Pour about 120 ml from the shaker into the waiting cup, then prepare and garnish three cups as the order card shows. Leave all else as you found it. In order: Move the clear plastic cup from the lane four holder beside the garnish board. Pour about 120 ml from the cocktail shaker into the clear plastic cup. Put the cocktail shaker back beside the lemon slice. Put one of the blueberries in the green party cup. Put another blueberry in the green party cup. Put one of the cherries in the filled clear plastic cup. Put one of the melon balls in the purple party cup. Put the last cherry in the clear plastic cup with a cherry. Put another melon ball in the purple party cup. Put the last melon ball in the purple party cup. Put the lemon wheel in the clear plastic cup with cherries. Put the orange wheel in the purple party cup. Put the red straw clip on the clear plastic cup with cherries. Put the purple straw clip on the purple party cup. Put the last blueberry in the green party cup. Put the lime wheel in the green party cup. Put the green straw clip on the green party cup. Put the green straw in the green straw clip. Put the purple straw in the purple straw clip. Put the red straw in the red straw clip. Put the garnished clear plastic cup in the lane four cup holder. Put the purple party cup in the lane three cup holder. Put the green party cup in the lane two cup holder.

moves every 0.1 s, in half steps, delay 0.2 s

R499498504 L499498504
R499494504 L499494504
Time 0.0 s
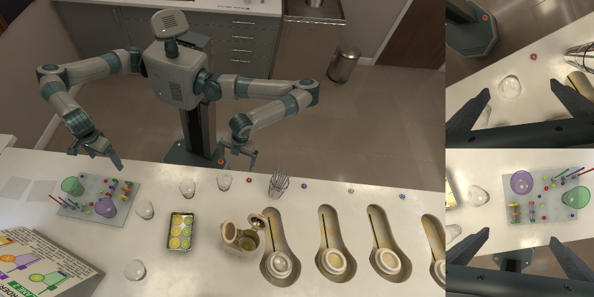C555 R388732394500600500409500540128e336678460 L524748406500600500592500460128e593686456

R499484504e503488496 L499482504e498484498
R499468504e503470496 L500466502e499468496
R499450504e503454496 L499450504e499452496
R497438504e505446497 L499438504e498442498
R497432504e507444497 L499432504e496438499
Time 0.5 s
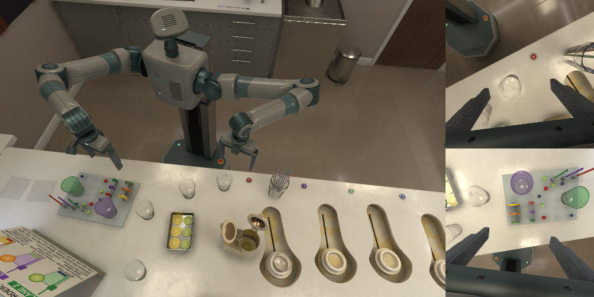C555 R388728394500600500409500540128e336674460 L524744405500600500592500460128e593681456

R499440504e507448497 L499440504e496444497
R499448504e505452497 L499448504e498450498
R500450502e505454497 L499450504e498452498
R498450502e503454496 L500450502e498452498
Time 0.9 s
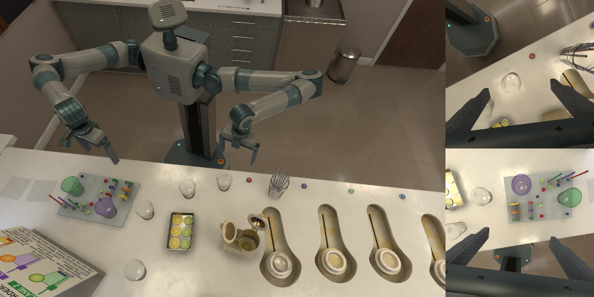C555 R388717394500600500409500540128e336664460 L524733406500600500592500460128e593671456

R497450504e503454496 L499450504e499452496
R497450504e503454496 L499448504e499450496
R499452504e503454496 L499450504e499452496
R499460504e501458496 L499458504e501456494
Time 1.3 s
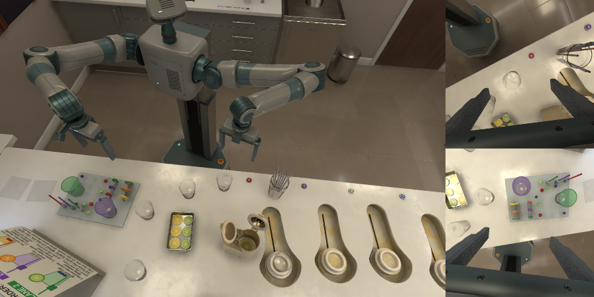C555 R388709394500600500409500540128e336655460 L524724406500600500592500460128e593662456

R499474504e501472496 L499474504e501472494
hold
hold
hold
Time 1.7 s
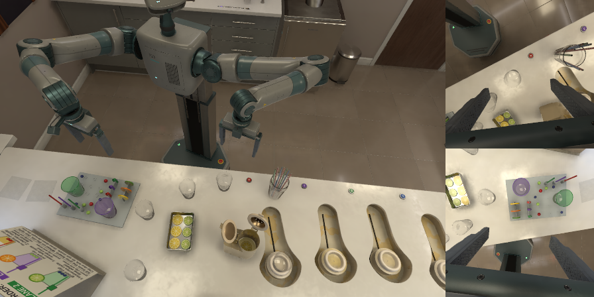C555 R388702394500600500409500541128e336649460 L524718406500600500592500460128e593657456

hold
hold
B500501499
B499505491
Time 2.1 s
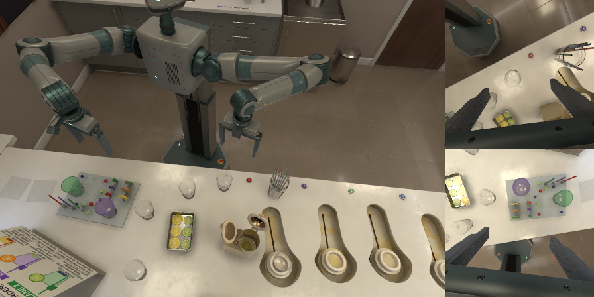C555 R388702394500600500409500540128e336649460 L524718406500600500592500460128e593657456

B498511477
B497519462
B496526449
B495531439
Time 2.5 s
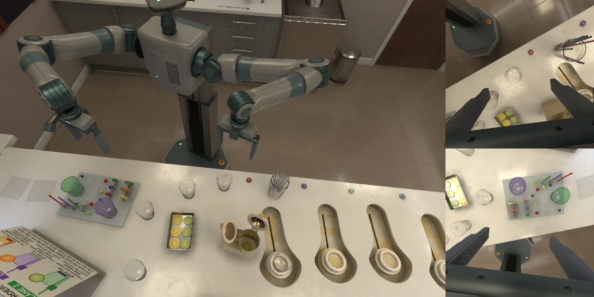C555 R383702398500600500411500546128e336649466 L520718400500600500589500454128e592657446

B495534432
B495535429
B495535430
B495533435
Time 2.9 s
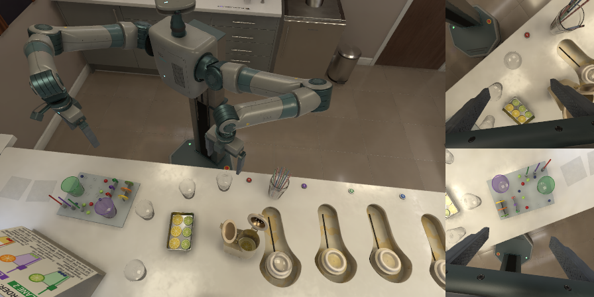C555 R372702409500600500422500563128e338649486 L506718384500600500578500437128e585657415

B496528443
B497522454
B497516468
B498508483
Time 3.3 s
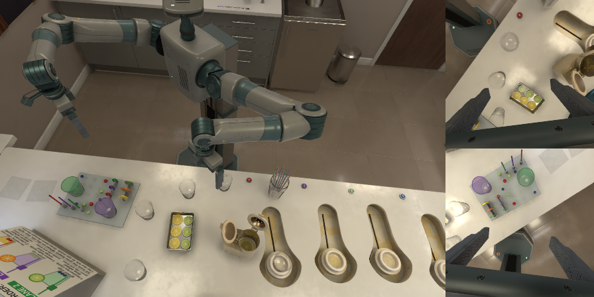C555 R363702421500600500434500575128e342649503 L491718373500600500566500425128e574656390

hold
hold
hold
hold
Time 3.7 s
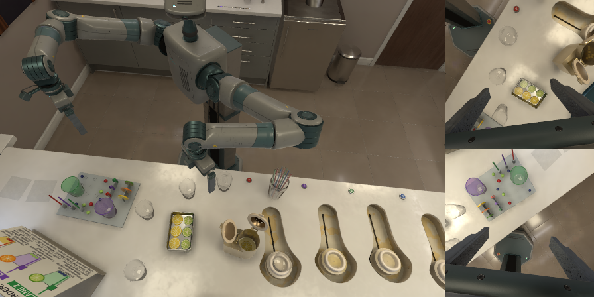C555 R361702423500600500437500577128e344649506 L488718372500600500564500423128e571656386

hold
L513500494
L525498487500502500500e515512507
L551498469500504500500e530488532
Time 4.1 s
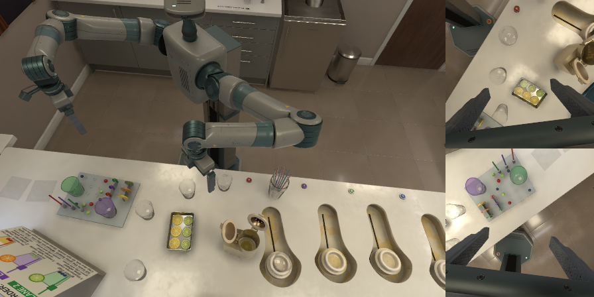C555 R361702423500600500437500577128e344649506 L488718372500600500564500423128e572657386

L575498451500506500496e541474551
L596498437498508500500
L606498429498508500495
L609500423498508500500
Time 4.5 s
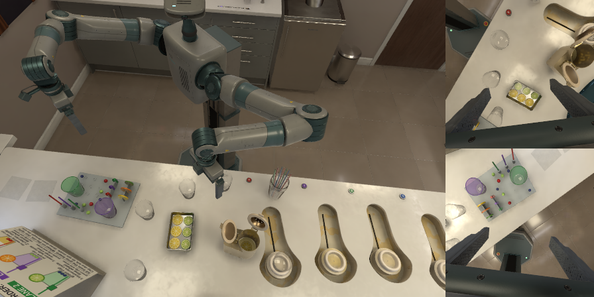C555 R361702423500600500437500577128e344649506 L500718363499600501561501421124e579654394

L609500423498508498496
L609500423498508498500
L611498424498508498497
L611500424498508498500
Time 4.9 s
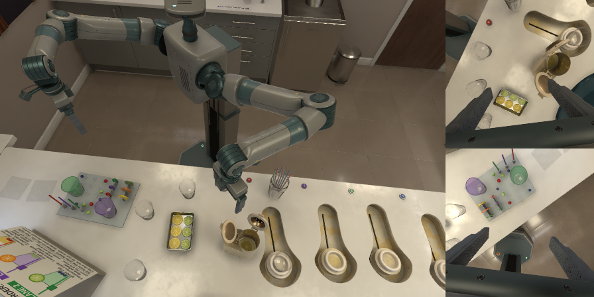C555 R361702423500600500437500577128e344649506 L519719349499600501557501418117e586653403

L611498424498510498497
L611500424498510498500
L609500421498508498496
L609500421496508497500
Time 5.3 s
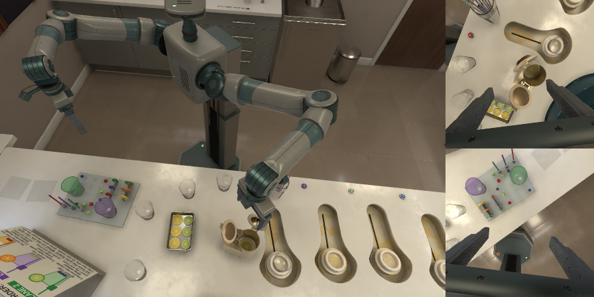C555 R361702423500600500437500577128e344649506 L539719335499600501552502415111e588654405

L609500423496508497497
L606502427496508497500
L599510430498508498496
L585526439498508498500
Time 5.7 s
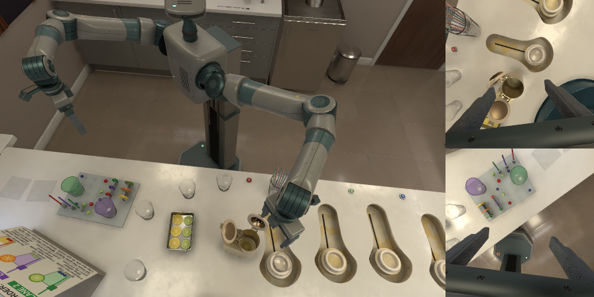C555 R361702423500600500437500577128e344649506 L558720321499600501548501412104e587658401

L568548452498508498500
L547574466
L528594481498504498500
L514612492
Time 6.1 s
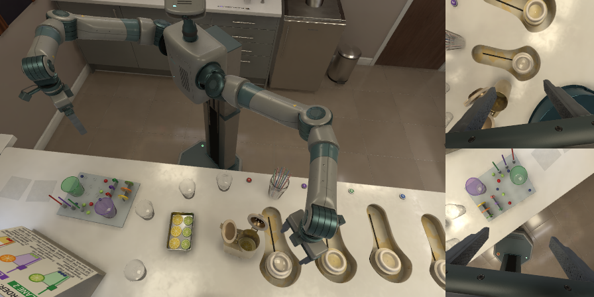C555 R361702423500600500437500577128e344649506 L572728311499600501544501410100e584664395

L504620499498502498497
L502626502498502498497
L499626504498502500500
L499620504
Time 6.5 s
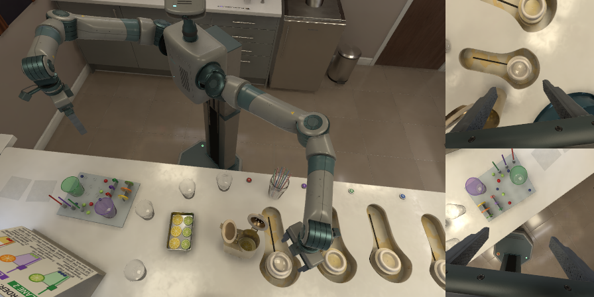C555 R361702423500600500437500577128e344649506 L573749309500600501542501409097e583669393

L499610504
L501584504
L499556504
L499526504
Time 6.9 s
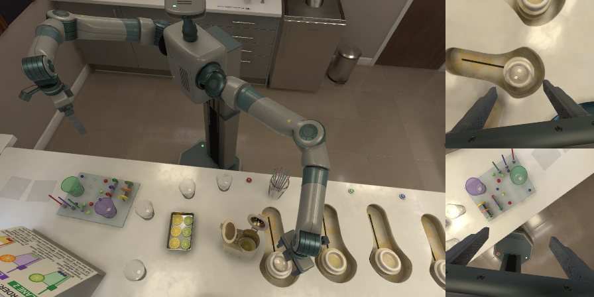C555 R361702423500600500437500577128e344649506 L573770309500600500542501409097e582675390

hold
L501498504500502500500
hold
hold
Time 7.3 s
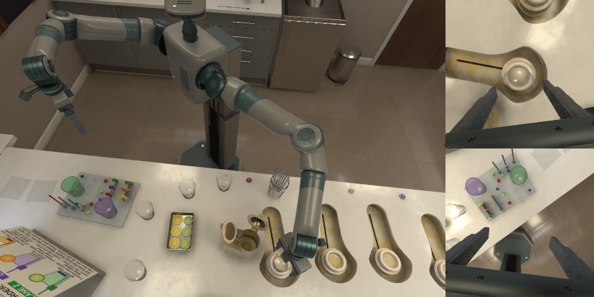C555 R361702423500600500437500577128e344649506 L573774310500600500541500409097e581676389

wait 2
L500496502
L499502504
L501512506
L503526507498500500497
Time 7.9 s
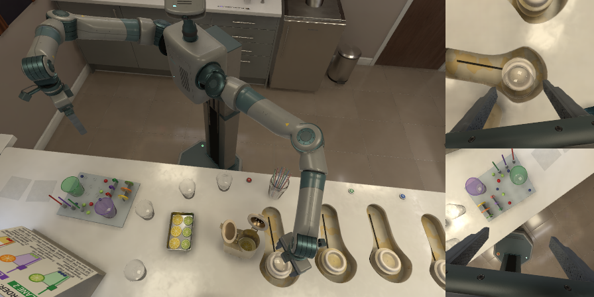C555 R361702423500600500437500577128e344649506 L573774309500600500541500409097e581676389

L503540507
L503550507
L501558506
L501554504500500500497
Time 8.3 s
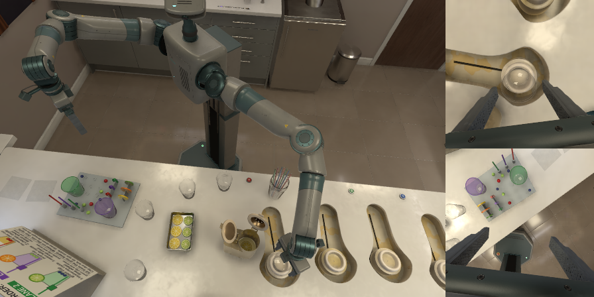C555 R361702423500600500437500577128e344649506 L573781310500600500541500409094e580678388

L501542504
L502526502500500500497
hold
hold
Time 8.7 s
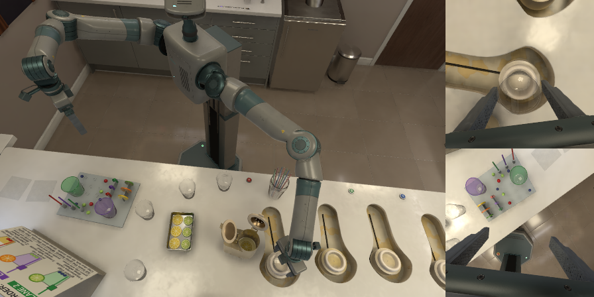C555 R361702423500600500437500577128e344649506 L574789310500600500541500409088e578681386

hold
L499498504500500500497
hold
L499498504500500500497
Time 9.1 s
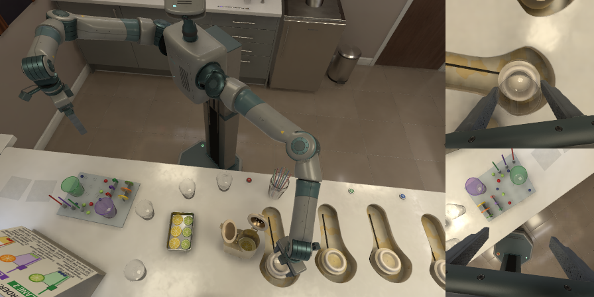C555 R361702423500600500437500577128e344649506 L574790310500600500541500409085e578681386

hold
L501496504498500500497
hold
L501496504500500500497
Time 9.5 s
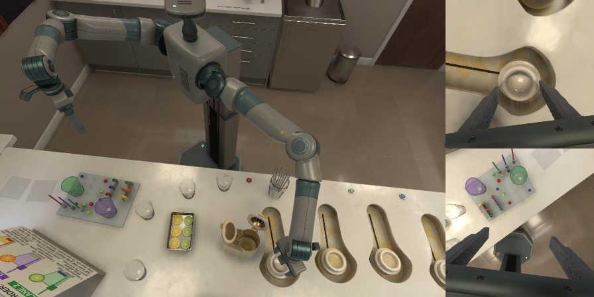C555 R361702423500600500437500577128e344649506 L574790310500600500541500409079e578681386

hold
hold
L500498502500500500497
hold
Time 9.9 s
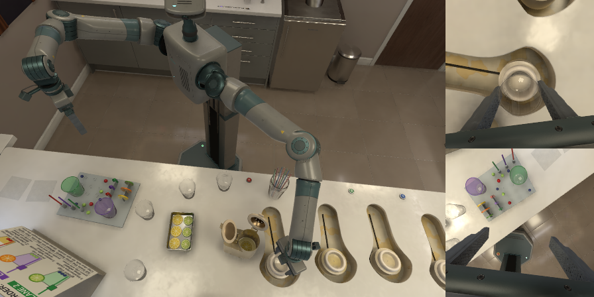C555 R361702423500600500437500577128e344649506 L574790310500600500541500409076e578681386

hold
L500490502
L500478502
L500458502500498500500
L499438504498494500500
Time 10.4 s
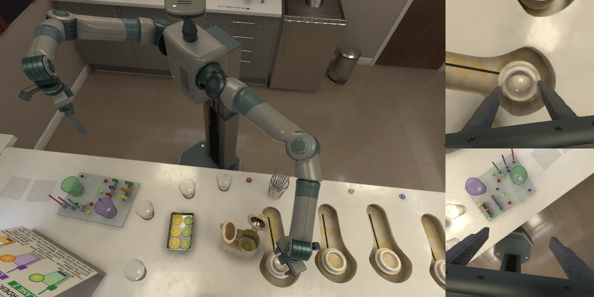C555 R361702423500600500437500577128e344649506 L574789310500600500541500409075e578681386

L501418504500484500500
L501406504500472500500
L501400504500462500500
L499400504500456500500
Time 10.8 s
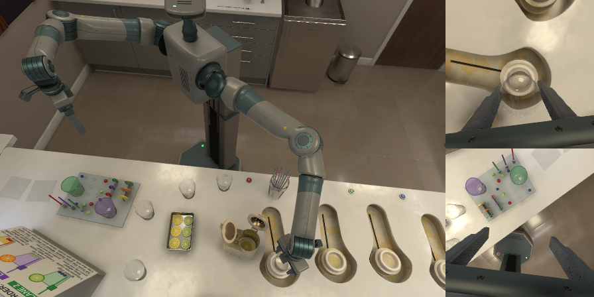C555 R361702423500600500437500577128e344649506 L574778310500600500546500411075e581675389

L500398502500454500500
L500398502500454500500
L499398504500456500500
L499398504500456500500
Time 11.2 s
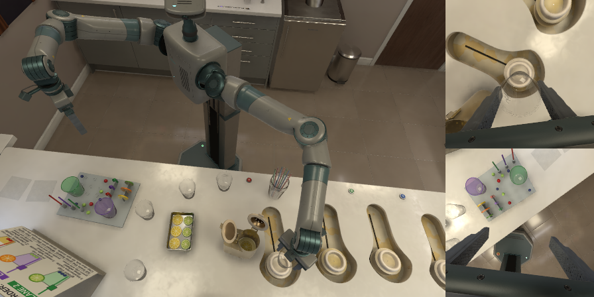C555 R361702423500600500437500577128e344649506 L574760310500600500569500427075e583669393

L501398504500456500500
L501400504500456500500
L501412504500462500500
L499434504500470502500
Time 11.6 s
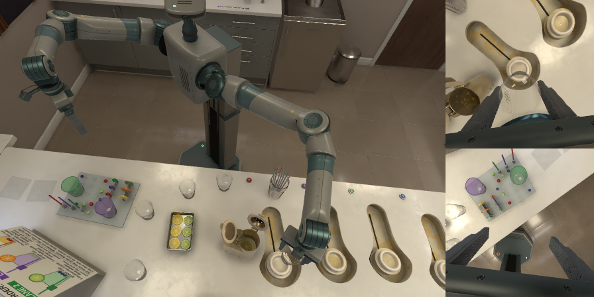C555 R361702423500600500437500577128e344649506 L574740310501600500588499452075e584664395

L499458504502482502500
hold
L500492502500498500500
hold
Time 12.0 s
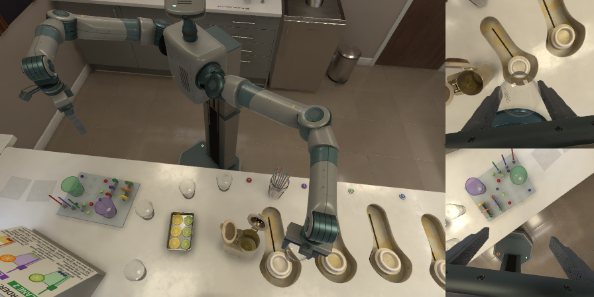C555 R361702423500600500437500577128e344649506 L574731310500600500594500465075e583662395

hold
hold
hold
hold
L501496506
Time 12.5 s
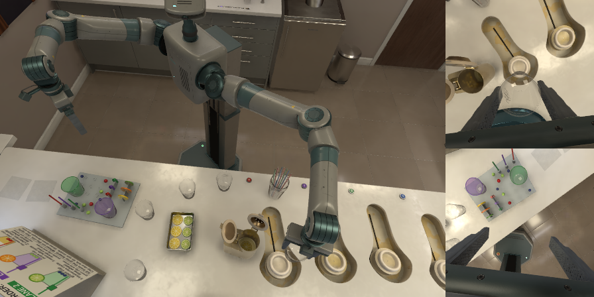C555 R361702423500600500437500577128e344649506 L574731310500600500594500465075e583662395

L498494508
hold
hold
hold
hold
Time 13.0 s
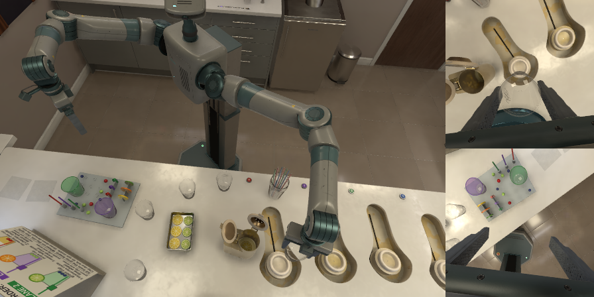C555 R361702423500600500437500577128e344649506 L573731311500600500594500465075e584661396

B500499495
B500498486
B500496474
B501494463
B501491453
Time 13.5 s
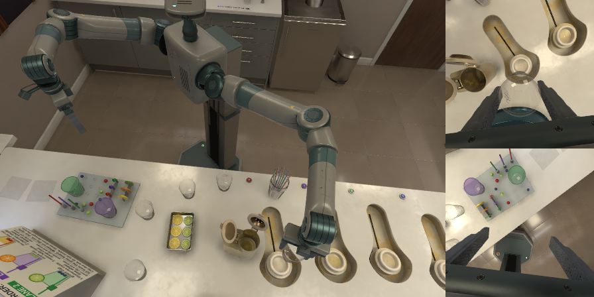C555 R359702427500600500439500579128e343649512 L567731308500600500593500462075e578661393

B501490444
B501489436
B501488430
B501488425
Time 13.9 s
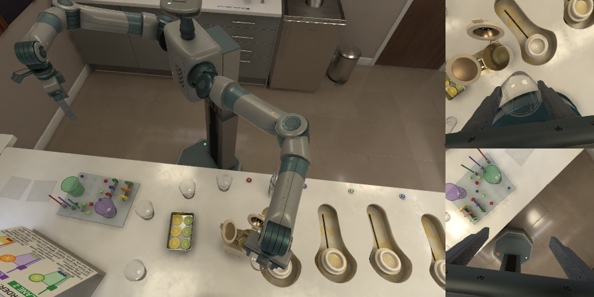C555 R342702450500600500452500588128e340649538 L531731301500600500586500449075e552661381

B501487423
B500487422
B500487423
B501488426
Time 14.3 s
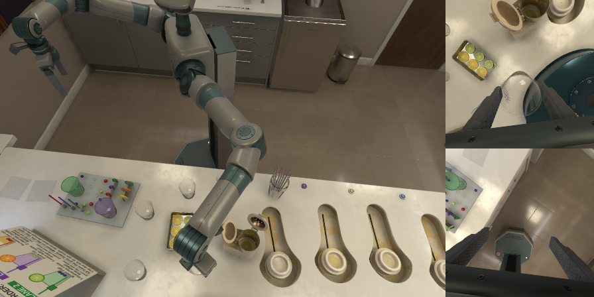C555 R326702487500600500473500596128e344649574 L476731299500600500572500431075e515661373

B501488431
B501489438
B501491446
B501493455
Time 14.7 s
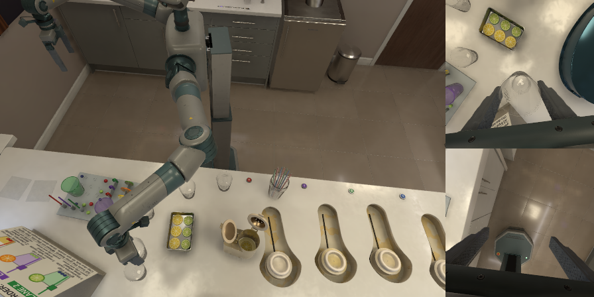C555 R319702526500600500494500600128e355649606 L424731310500600500555500417075e479661373

B500495465
B500496477
B500498489
L504498501
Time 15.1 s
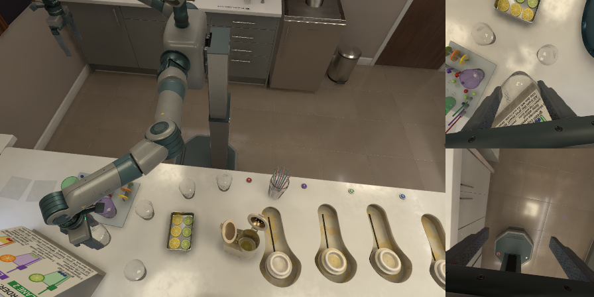C555 R318702548500600500507500600128e363649621 L396731321500600500544500410075e461661376

hold
hold
hold
hold
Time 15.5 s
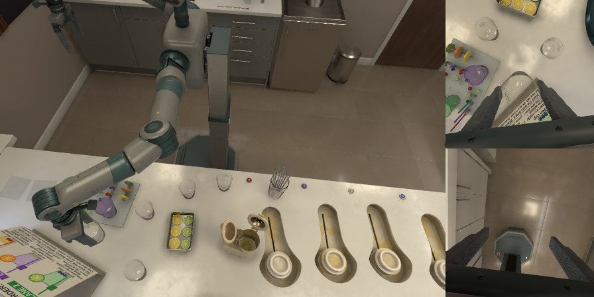C555 R319702549500600500508500600128e363649621 L394731321500600500543500410075e460661376

hold
hold
hold
hold
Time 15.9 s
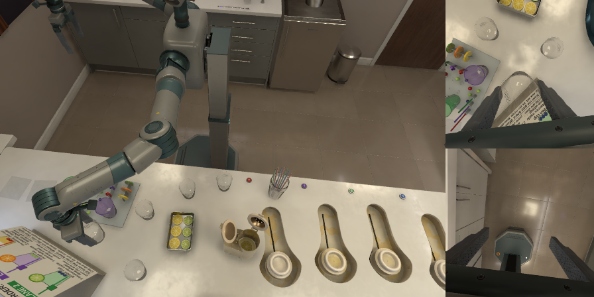C555 R319702550500600500508500600128e363649621 L394731322500600500543500410075e461661376

hold
hold
L501506506
L500520508
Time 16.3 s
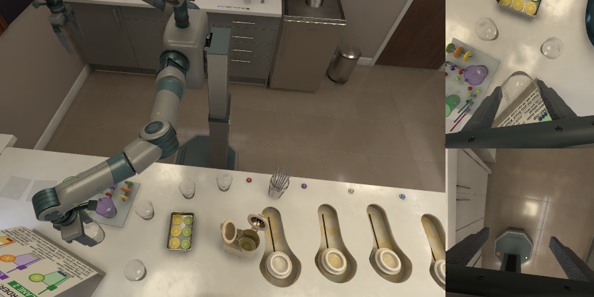C555 R319702549500600500508500600128e363649621 L394731321500600500543500410075e461661376

L498546512500502500500
L493568515
L490590518500502500500
L490602522500502500500
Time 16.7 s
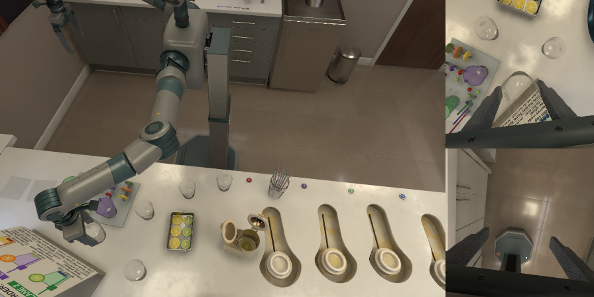C555 R319702550500600500508500600128e363649621 L394736323500600500543500410075e461663376

L489608524500504500500
L489608524
L490602522
L492590519500502502500
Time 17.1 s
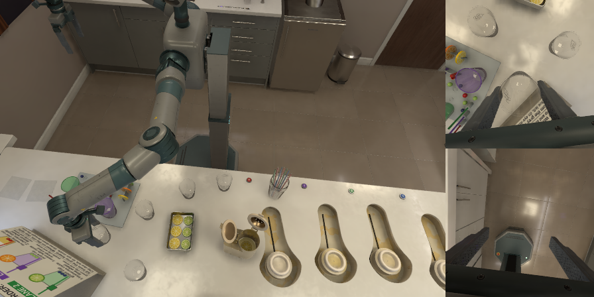C555 R319702549500600500508500600128e363649621 L391755326500600500541500409075e458668375

L495566515
L498542512
L500518508
hold
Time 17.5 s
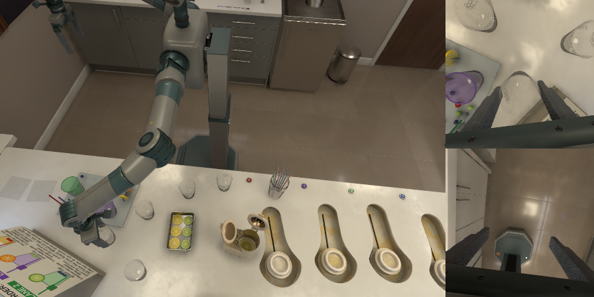C555 R319702549500600500508500600128e363649621 L389771329500600500540500408075e456672374

L502498502
hold
hold
hold
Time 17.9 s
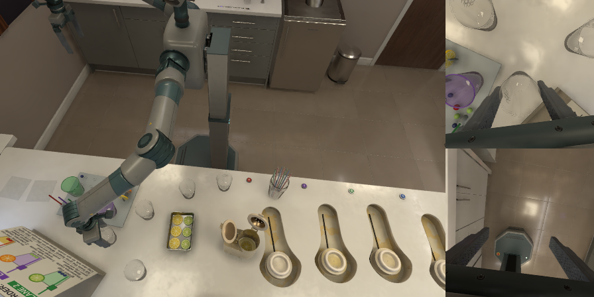C555 R319702550500600500508500600128e363649621 L389772329500600500540500408075e455672374

hold
L502510502
L502526502
L502546502
L502556502
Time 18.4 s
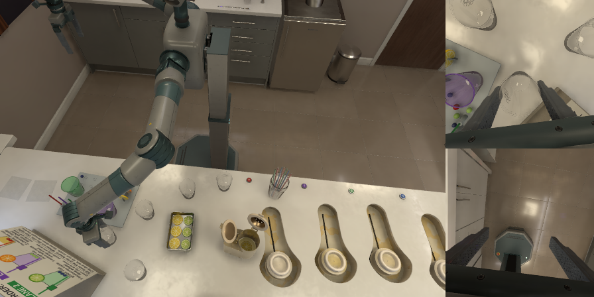C555 R319702550500600500508500600128e363649621 L389774329500600500540500408075e455673374

L502550502498502500500
L504536501
hold
L504504501
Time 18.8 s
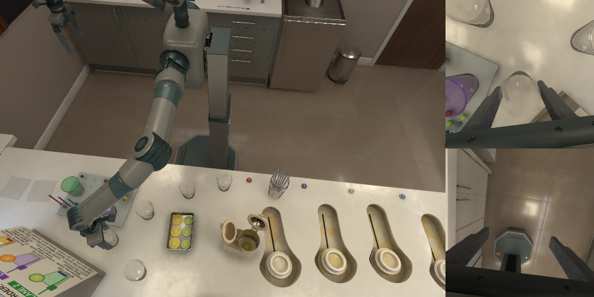C555 R318702549500600500508500600128e363649621 L389783329500600500540500408075e452676373

hold
hold
hold
hold
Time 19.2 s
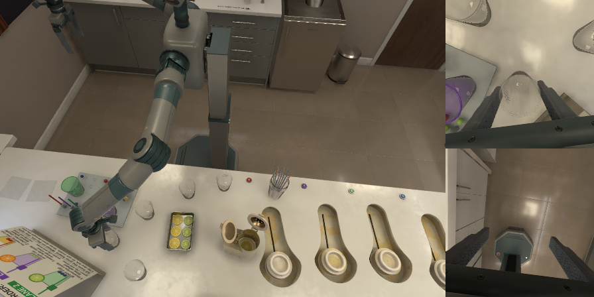C555 R319702550500600500508500600128e363649621 L389785329500600499539500408075e451677373

hold
L504498503500500500521
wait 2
L502496502
L502490502
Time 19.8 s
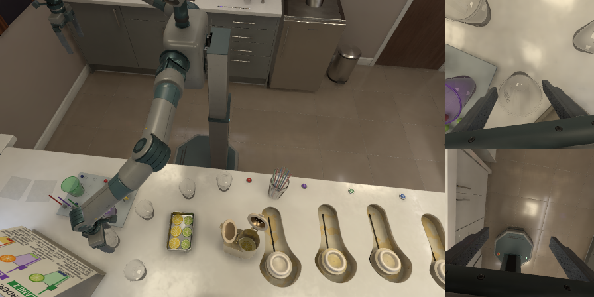C555 R319702550500600500508500600128e363649621 L389785329500600500539500408096e451677373

L502478502
L504458503
L508434502
L532422504499502494500
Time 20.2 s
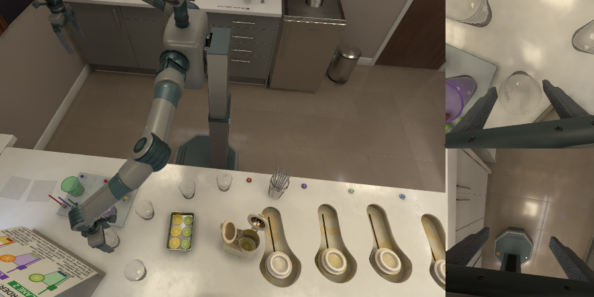C555 R319702549500600500508500600128e363649621 L389782329500600500539499408096e452675373

L574426508497508483500
L606444508497512475503
L617464508498516469500
L613480508498516467500
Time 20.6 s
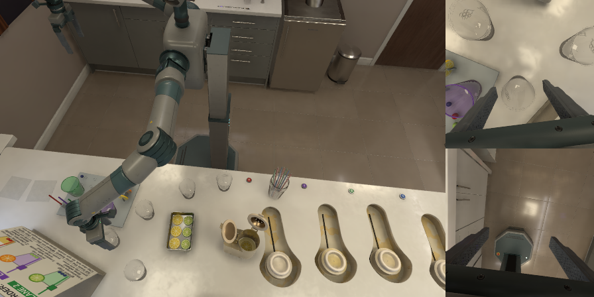C555 R319702550500600500508500600128e363649621 L399770330508600498536495407099e459667375

L610488509499516463500
L610492509499516461506
L610492509499516461500
L613492508499518461504
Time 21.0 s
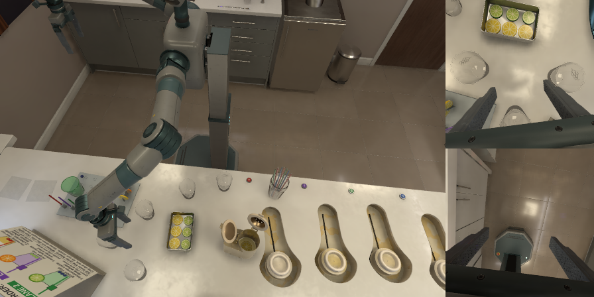C555 R319702549500600500508500600128e363649621 L419767331529596495524487404105e462660377

L615490508500518459500
L615492508500518459503
L613492508500518459500
L613492508500518459504
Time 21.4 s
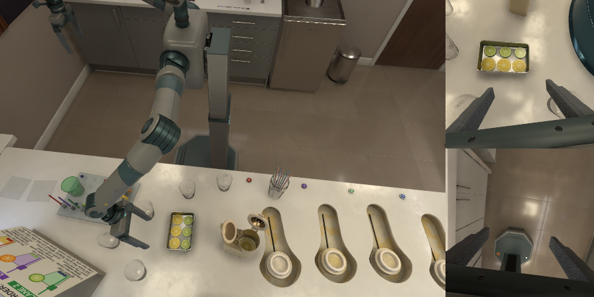C555 R319702550500600500508500600128e363649621 L439766332550586490509483402112e461656378

L611492507501516462500
L611494507501516462504e486504497
L611498507502516460500e485512495
L610504509502514460503
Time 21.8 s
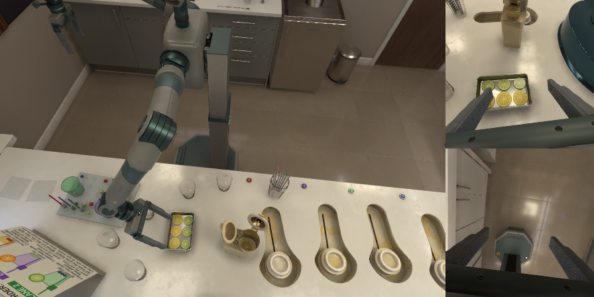C555 R319702550500600500508500600128e363649621 L459765333568571484494483402120e459654378

L613510508504512458500
L613518508504512458500
L610524509506512458500
L608526509506510458500
